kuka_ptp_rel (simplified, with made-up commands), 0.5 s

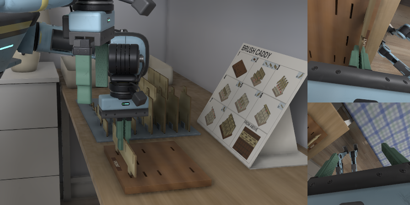R joints 146 54 -89 107 -70 105 -124, 462 -276 1041, 0 1 -100, 1 -100 -1, 110. L joints 112 25 -85 109 82 -94 15, 450 64 828, 0 0 -100, -93 -37 0, 3. Torso joints 338. Base. Camera 637 -994 1200, -10 96 -24, 99 11 2

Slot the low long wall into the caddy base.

L: PTP_REL {A1 -1.59, A2 -0.06, A3 -1.08, A4 -0.48, A5 -1.95, A6 1.26, A7 -0.34}
L: GRIP(0.3)
